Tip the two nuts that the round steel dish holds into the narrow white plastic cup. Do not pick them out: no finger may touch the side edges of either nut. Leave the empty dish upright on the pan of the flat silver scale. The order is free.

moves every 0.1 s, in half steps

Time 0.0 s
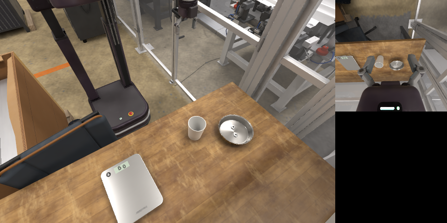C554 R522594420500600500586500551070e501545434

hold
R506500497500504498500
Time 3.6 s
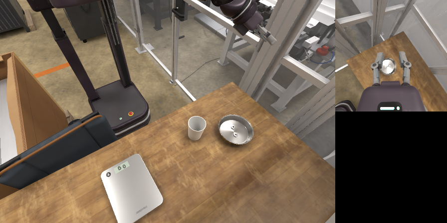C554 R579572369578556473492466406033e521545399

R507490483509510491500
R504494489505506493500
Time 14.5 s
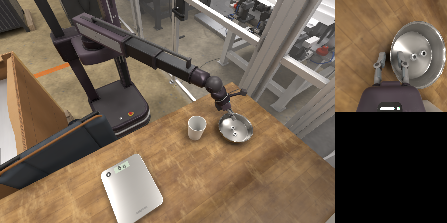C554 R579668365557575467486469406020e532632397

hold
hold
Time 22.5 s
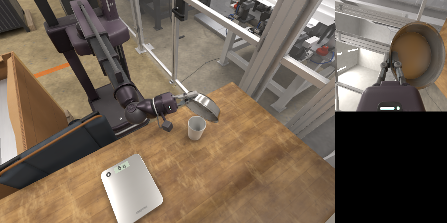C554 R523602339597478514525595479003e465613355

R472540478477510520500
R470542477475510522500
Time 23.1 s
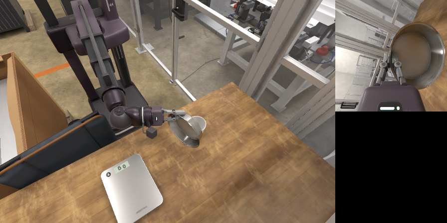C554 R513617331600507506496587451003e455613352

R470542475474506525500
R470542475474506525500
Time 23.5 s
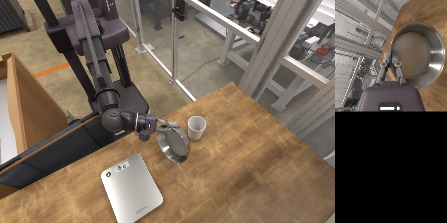C554 R506626325596526497478573435003e450613350

R470538475474502525500
R470536475474502525500
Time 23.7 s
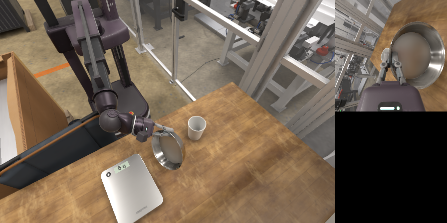C554 R503630322593535494471564429003e448613349

R470536475474504525500
R468534475474502527500
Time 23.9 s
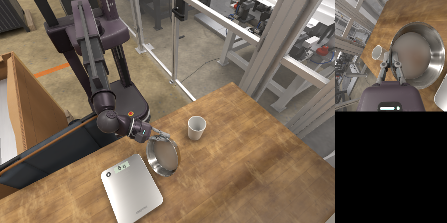C554 R500634320590543489465554423003e447613349

R468532475472500527500
R468530475472500527500
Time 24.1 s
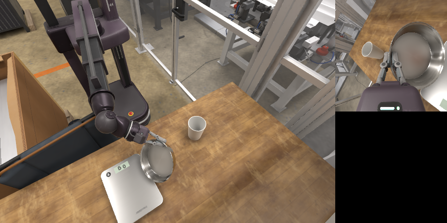C554 R496638317585550484460542418003e446613349

R470530475474500527500
R470528475474500527500
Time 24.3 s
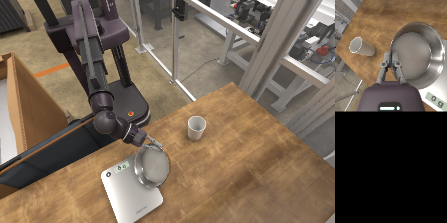C554 R493641314579557479456529415003e445613348

R470526475474500528500
R468522475476498528500
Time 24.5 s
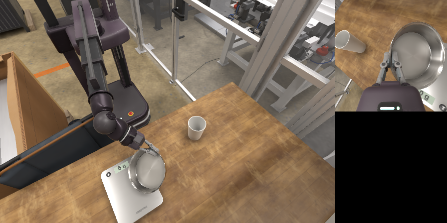C554 R489644311573563473454516413003e445613348

R468520475476496528500
R470518475476496528500
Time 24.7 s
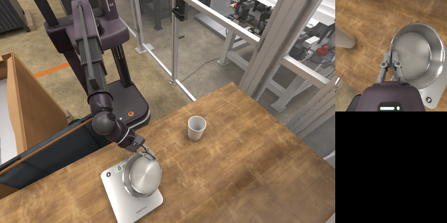C554 R485646308567568468454504411003e445613347

R470516477475498530500
R470514477477496530500
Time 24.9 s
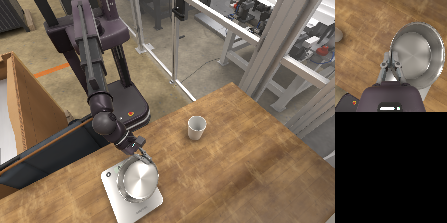C554 R482648305559571463455490411003e445613348

R472510478480496528500
R474508480481496523500
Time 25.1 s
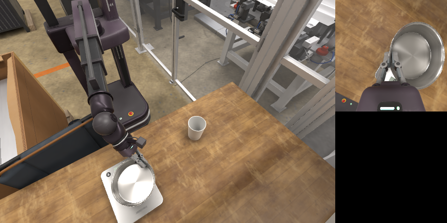C554 R479649303552574458459480411003e445613347

R481504485485496519500
R488502490490498512500
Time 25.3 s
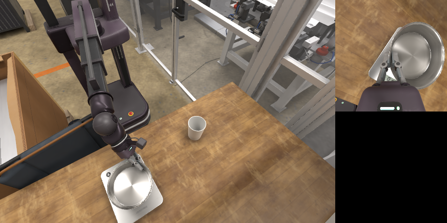C554 R477650301548576455462472412003e445613347

R493500495495500507500
hold
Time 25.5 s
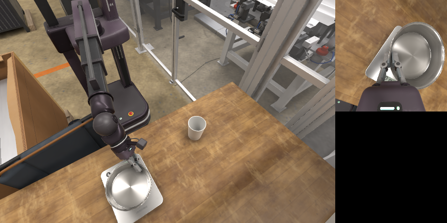C554 R476650300546576454463469412003e445613347

R500498502498500500500
hold
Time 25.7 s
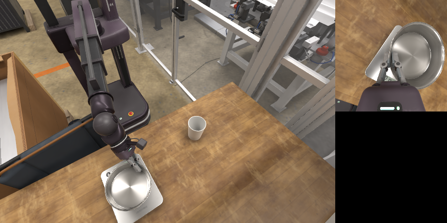C554 R476650300545576454463469413003e446613347

R500500502
R500510500e500512502
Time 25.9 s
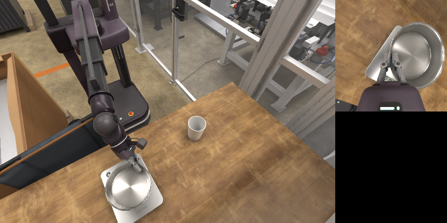C554 R476650300545576454463469413003e446613347

R500526500e500528502
R500540500e500540500
